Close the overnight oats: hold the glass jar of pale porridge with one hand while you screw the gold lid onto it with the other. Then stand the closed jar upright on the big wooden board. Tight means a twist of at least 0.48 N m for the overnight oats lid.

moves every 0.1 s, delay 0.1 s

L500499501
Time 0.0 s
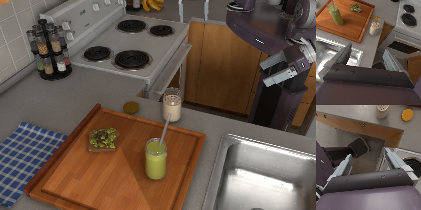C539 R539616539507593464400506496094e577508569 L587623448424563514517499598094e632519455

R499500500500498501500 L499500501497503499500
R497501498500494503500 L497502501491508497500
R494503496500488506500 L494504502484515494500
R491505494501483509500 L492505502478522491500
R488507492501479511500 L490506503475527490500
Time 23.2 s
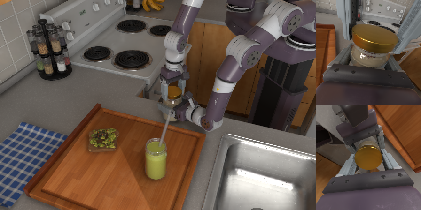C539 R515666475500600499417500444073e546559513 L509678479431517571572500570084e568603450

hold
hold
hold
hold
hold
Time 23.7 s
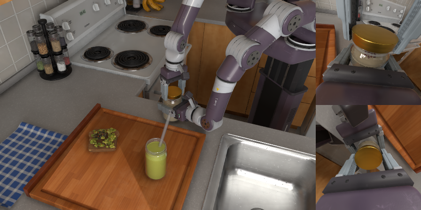C539 R515666475501600499417500444073e546559513 L509678479431517571572500570084e568603450

hold
hold
hold
hold
hold
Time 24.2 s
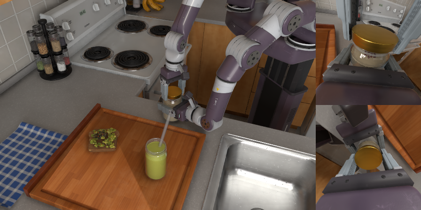C539 R515666475501600500417500444073e546559513 L509678479431517571572500570084e568603450

hold
hold
hold
hold
hold
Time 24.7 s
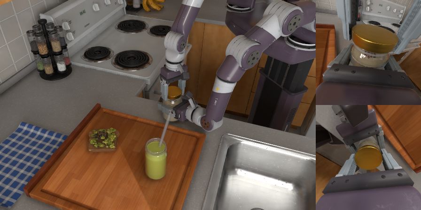C539 R515666475501600500417500444073e546559513 L509678479431517571572500570084e568603450

hold
hold
hold
hold
hold
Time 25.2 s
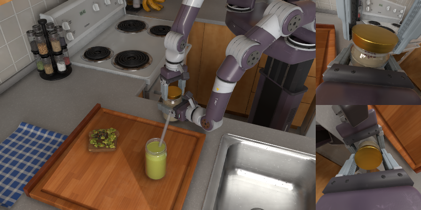C539 R515666475501600500417500444073e546559513 L509678479431517571572500570084e568603450

hold
hold
hold
hold
hold
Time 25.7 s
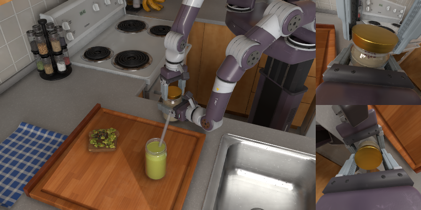C539 R515666475501600500417500444073e546559513 L509678479431517571572500570084e568603450

hold
hold
hold
hold
hold
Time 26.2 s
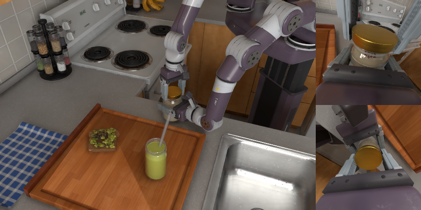C539 R515666475500600500417500444073e546559513 L509678479431517571572499570084e568603450

hold
hold
hold
R501499501500500500500
hold
